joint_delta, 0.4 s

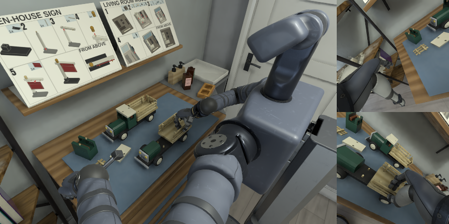R joints 43 32 -73 136 13 -106 78, 388 -70 127, 3 -1 -100, 100 1 3, 15, tips 14 32 124, 24 62 125, 7 62 125, -10 40 66, -21 39 59. L joints 56 109 -75 130 58 -42 50, 380 450 194, 0 0 -100, -98 -17 0, 96, tips 15 12 123, 24 -106 124, 6 -105 125, -10 -40 66, -22 -39 60. Torso joints 798. Base. Camera -21 541 820, 49 -60 -63, -75 -66 5

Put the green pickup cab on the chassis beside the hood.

R514491518508527472492501t500500500i499500500r500500500l500500500 L503436526479487447527500t500499500i500500500m500499500r500500500l500500500 B500500500
